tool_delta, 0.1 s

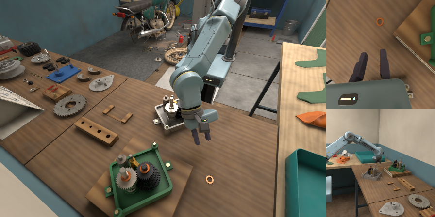R 103 436 269, 22 84 -49, -92 1 -39, 31. Base. Camera 538, -2 72 69, 100 3 0

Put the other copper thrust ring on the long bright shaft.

R531510545493503509500 B500500500
